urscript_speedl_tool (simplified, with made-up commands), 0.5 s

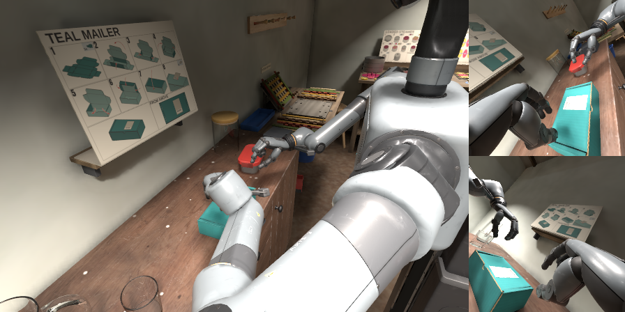R 66 493 817, -68 66 -32, -66 -74 -13, 16, tips 16 24 123, 26 69 125, 6 44 74, -13 40 67. L -57 479 586, -11 95 29, 28 31 -91, 29, tips 17 -24 124, 26 -69 125, 6 -69 124, -15 -70 121. Base. Camera 626, -2 49 87, 100 4 0

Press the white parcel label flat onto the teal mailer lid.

right: speedl(in_tool([0.000, 0.000, 0.000, 0.00, 0.00, 0.00]), a=5)
right: rq_move(211)
right: set_thumb([0.000, 0.000, 0.000])
right: set_index([0.000, 0.000, 0.000])
right: set_middle([0.000, 0.000, 0.000])
right: set_ring([0.000, 0.000, 0.000])
left: speedl(in_tool([-0.005, 0.014, -0.009, -0.01, 0.00, 0.00]), a=5)
left: rq_move(175)
left: set_thumb([0.000, 0.000, 0.000])
left: set_index([0.000, 0.000, 0.000])
left: set_middle([0.000, 0.000, 0.000])
left: set_ring([0.000, 0.000, 0.000])
set_base([0.000, 0.000, 0.000])
